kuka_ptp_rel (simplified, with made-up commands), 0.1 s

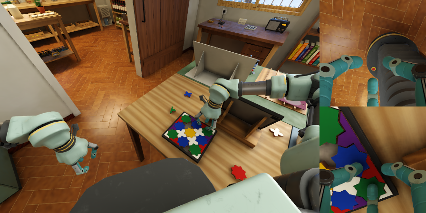R joints 94 68 -119 113 -119 77 -39, 403 -377 36, 0 2 -100, -46 -89 -2, 35, tips 0 -27 147, 21 12 147, -22 12 147. L joints 100 46 -119 133 -124 83 3, 359 204 85, 0 0 -100, 49 -87 0, 37, tips 0 26 147, 23 -13 147, -23 -13 147. Torso joints 368. Base. Head -17 47. Camera 101 -25 602, 65 -20 -74, -30 -96 0

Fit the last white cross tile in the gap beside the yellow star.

R: PTP_REL {A1 2.38, A2 0.24, A3 0.53, A4 0.57, A5 0.80, A6 2.79, A7 -1.31}
R: GRIP(67.9)
R: SET_thumb({thumb_x 0.0, thumb_y 1.1, thumb_z 0.9})
L: GRIP(36.6)
